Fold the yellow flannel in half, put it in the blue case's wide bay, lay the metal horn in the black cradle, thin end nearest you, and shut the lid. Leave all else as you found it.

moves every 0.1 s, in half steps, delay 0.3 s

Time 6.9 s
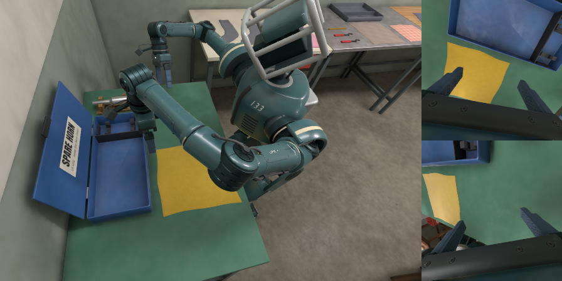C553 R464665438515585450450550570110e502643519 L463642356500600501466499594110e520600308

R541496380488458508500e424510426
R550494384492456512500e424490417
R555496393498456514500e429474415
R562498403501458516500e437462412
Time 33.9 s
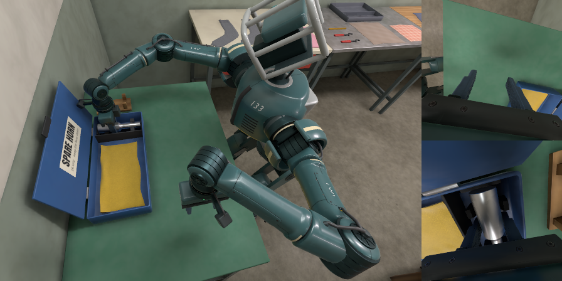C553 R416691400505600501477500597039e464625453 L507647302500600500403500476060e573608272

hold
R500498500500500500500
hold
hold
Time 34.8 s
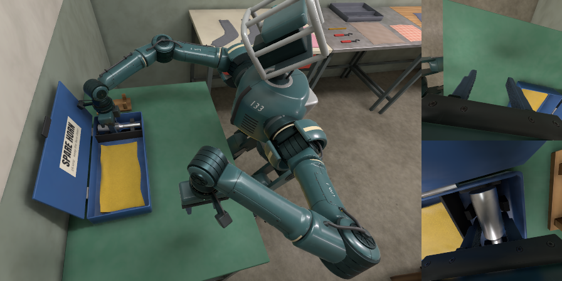C553 R416691400506600502477500597039e464625453 L507647302500600500403500476060e573608272

R500494500
R500482500499500502500
R501464498
R500448496501496503500
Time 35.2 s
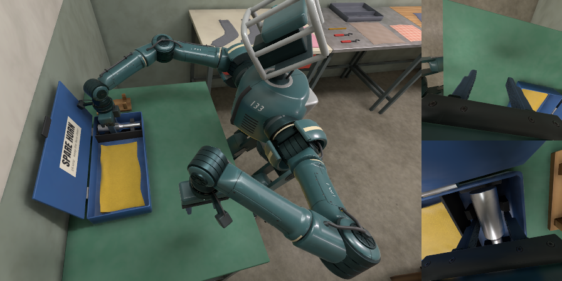C553 R416690400506600502477500597048e464625453 L507647302500600500403500476060e573608272

R497438488504488506503
R493436477508478512500
R491436467510468518500
R487436457514456522500e515458456
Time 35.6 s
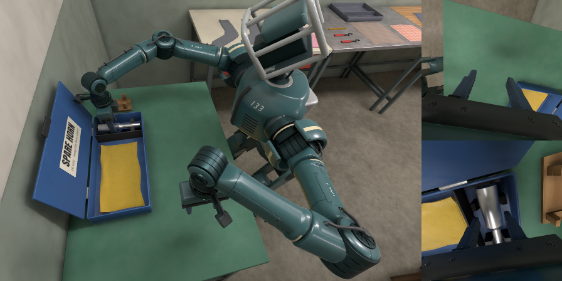C553 R416682399504600502475499597049e464622453 L507647302500600500403500476060e573608272

R483436451514448526505
R484436444516446527500
R483438446516446527503
R484438444514446528500
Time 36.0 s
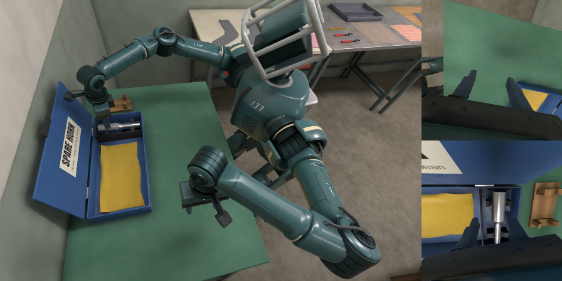C553 R413666389485598509446484583056e467612444 L507647302500600500403500476060e573608272

R484436444514446528503
R485434441515446529500e520468470
R483432440515446529503
R485434441515446529500
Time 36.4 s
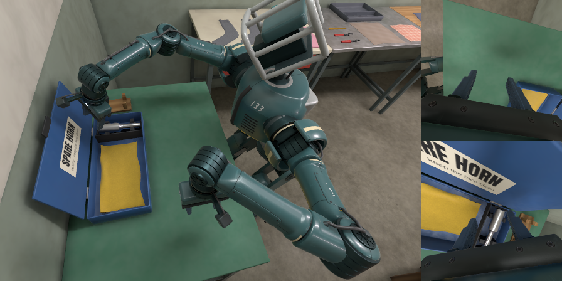C553 R409652377461592509423462552062e471606436 L507647302500600500403500476060e573608272

R485436441514448528500
R487436441514448528500
R490440445513452525504
R492452455511460520500
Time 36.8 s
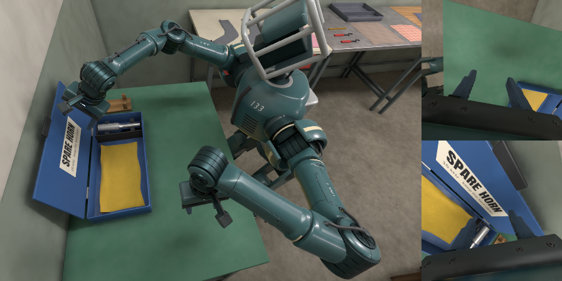C553 R406640366443582500419444518065e474601432 L507647302500600500403500476060e573608272

R493466468509472515500
R496484485
R499496497499496502500
hold
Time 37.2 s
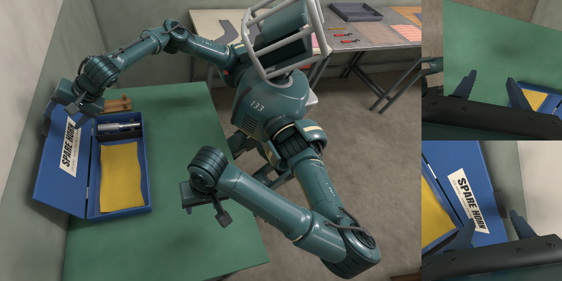C553 R404627354431571485430430485069e476599428 L507647302500600500403500476060e573608272

R499500502
R496504498
R486516496e500506489
R476530496
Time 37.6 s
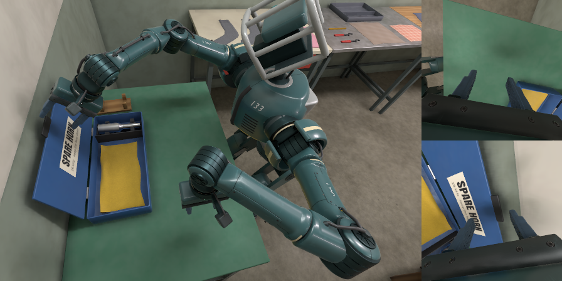C553 R404627354431571484431429484069e476599429 L507647302500600500403500476060e573608272

R470538493
R469542495502500501497
R477534496
R492522499
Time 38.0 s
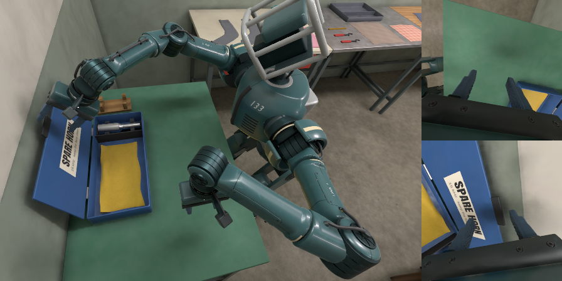C553 R400631353431571484431429484069e476601427 L507647302500600500403500476060e573608272

R510506502500500500491
R530492507498500499479
R546492510
R556496512501500498487e505464537
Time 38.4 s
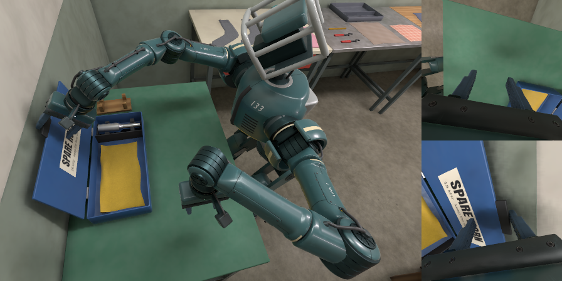C553 R397636353430570484432429484058e475605425 L507647302500600500403500476060e573608272

R559496511
R564496514
R572494515
R578502518
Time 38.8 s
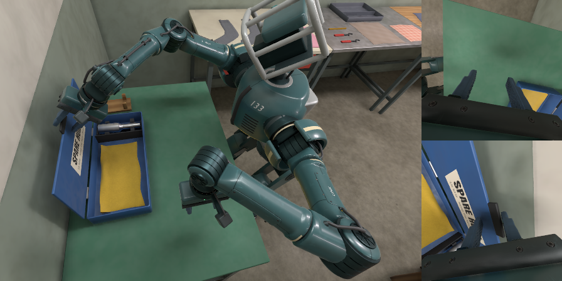C553 R407634355430570484432428484037e475599431 L507647302500600500403500476060e573608272

R579518519e511472534
R581532519e511476529
R578542518e506484520
R570552516e502494514
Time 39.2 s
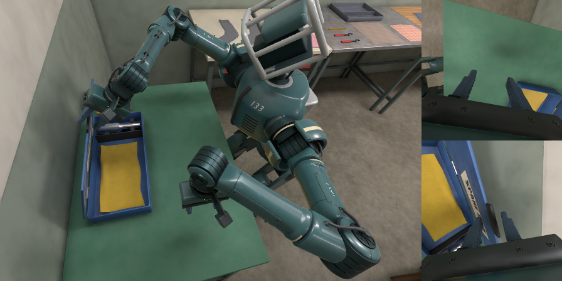C553 R425635359430570484432428484037e477592441 L507647302500600500403500476060e573608272

R566562515e499500506
R558568513500500500500e496506498
R552576511e492512490
R544580509e490518482
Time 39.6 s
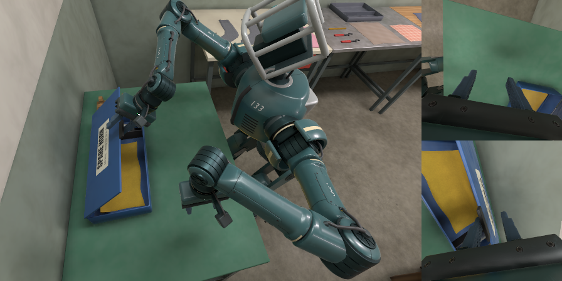C553 R440646362430570484432428484037e478590444 L507647302500600500403500476060e573608272

R536582508500500500500e488524477
R526574505e488526477
R518564504
R510550502
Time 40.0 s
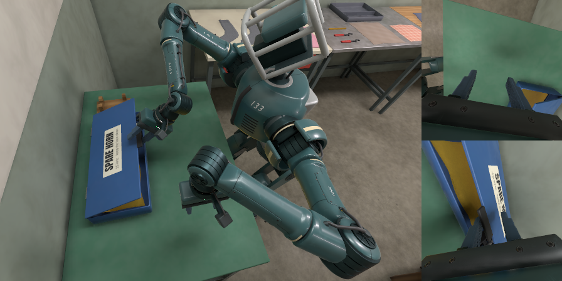C553 R450663365430569484432428484037e476594441 L507647302500600500403500476060e573608272

R506534501
R504522502
R502516501
R500510500
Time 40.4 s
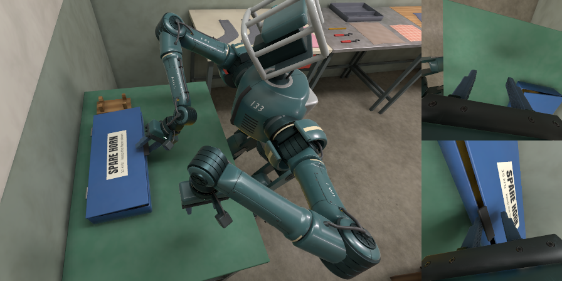C553 R453674365430569484432428484037e474598437 L507647302500600500403500476060e573608272

R500506500
R500504500
R500506500
R498504499
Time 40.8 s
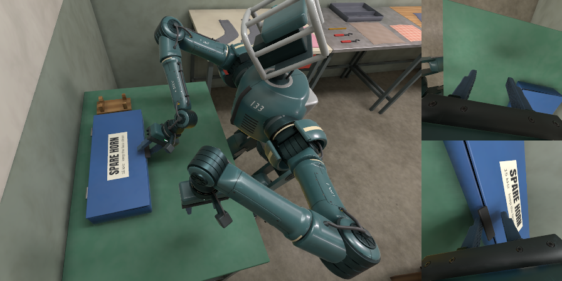C553 R453677365430569484432428484037e473600436 L507647302500600500403500476060e573608272

R498504499
R500504500
R500506500
hold
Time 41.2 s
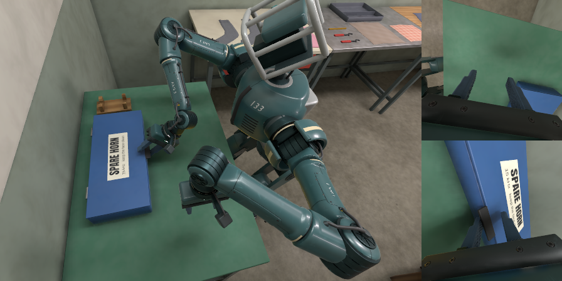C553 R453678365430570484432428484037e473601436 L507647302500600500403500476060e573608272

R500504500
R500504500
hold
hold
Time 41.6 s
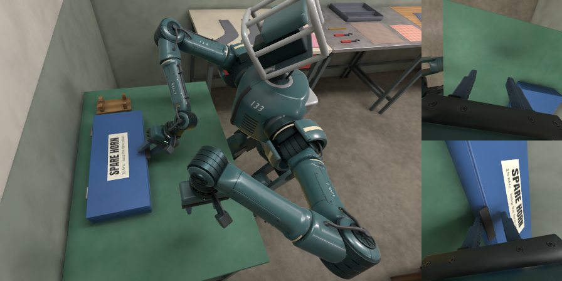C553 R453679365430569484432428484037e473602435 L507647302500600500403500476060e573608272

hold
R512490503
R524478509499500497506
R531464519501500492500e511468525
R532454530505500485511
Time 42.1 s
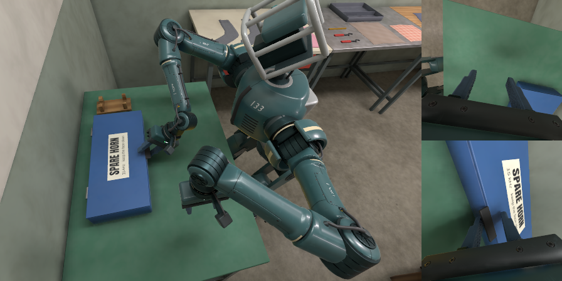C553 R453679365430569484432428484037e473602435 L507647302500600500403500476060e573608272

R530444540506500476500
R526440549507500470508
R523444546507500470500
R518456537504500476500
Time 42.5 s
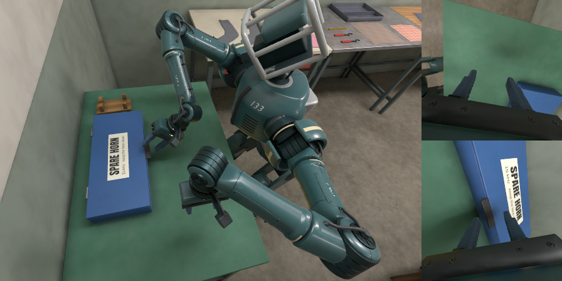C553 R460671370436575485427434483053e475594444 L507647302500600500403500476060e573608272

R511474520504500486500
R504492506502500495500
R498500499
hold
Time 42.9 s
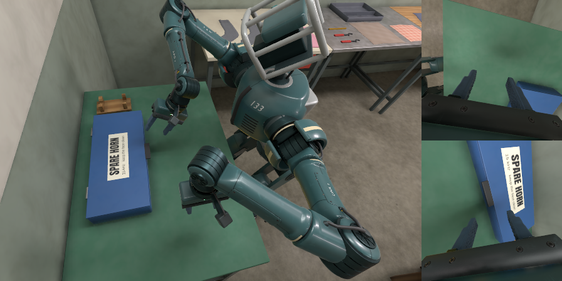C553 R465660379452587488415450481060e476592457 L507647302500600500403500476060e573608272

hold
R500500500
hold
hold
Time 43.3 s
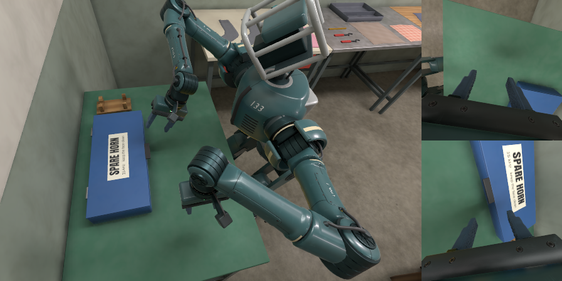C553 R465659379453587489415451480060e476592457 L507647302500600500403500476060e573608272

hold
hold
hold
hold
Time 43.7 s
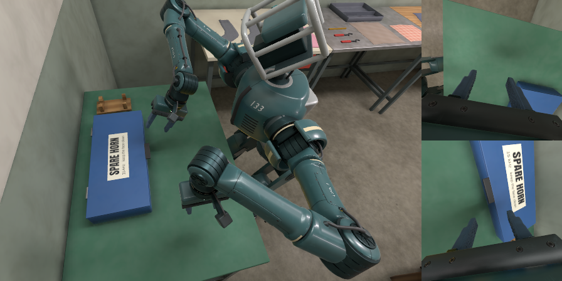C553 R465659379453587489415451480060e476592457 L507647302500600500403500476060e573608272

hold
hold
hold
hold
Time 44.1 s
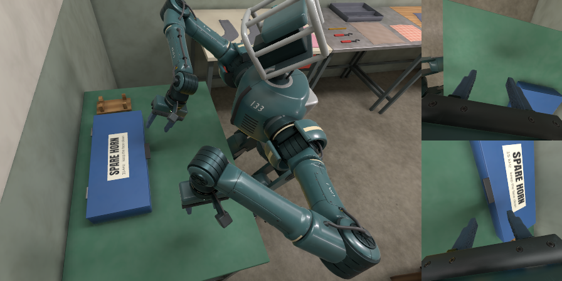C553 R465659379453587489415451480060e476592457 L507647302500600500403500476060e573608272

done
